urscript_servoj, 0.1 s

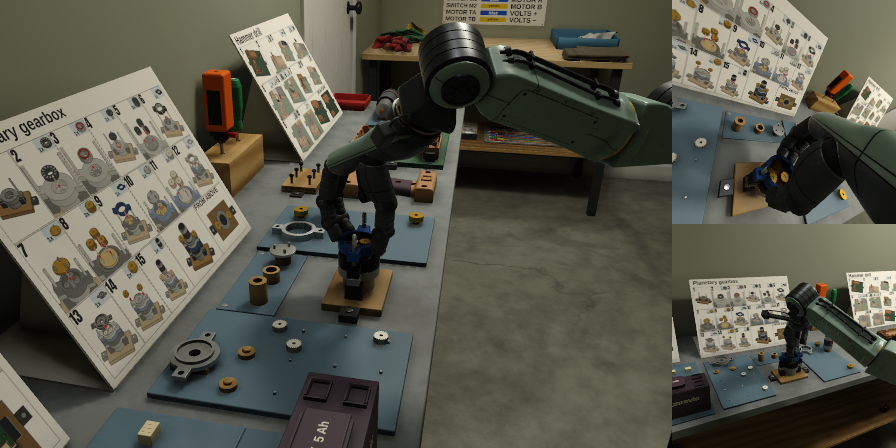R joints -4 6 105 -32 -93 56, 571 -62 82, -1 1 -100, 52 -86 -2, 48, tips 20 21 149, 31 88 150, 8 88 150, -14 51 67. Torso joints 766. Camera 753 659 437, -19 -89 -42, -98 21 0
servoj([-0.0740, 0.1110, 1.8407, -0.5543, -1.6241, 0.9758])
rq_move(149)
set_thumb([0.020, 0.021, 0.149])
set_index([0.031, 0.088, 0.150])
set_middle([0.008, 0.088, 0.150])
set_ring([-0.014, 0.051, 0.067])
set_torso([0.766])

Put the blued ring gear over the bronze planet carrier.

servoj([-0.0738, 0.1070, 1.8268, -0.5538, -1.6093, 0.9847])
rq_move(182)
set_thumb([0.021, 0.038, 0.146])
set_index([0.030, 0.080, 0.149])
set_middle([0.008, 0.081, 0.148])
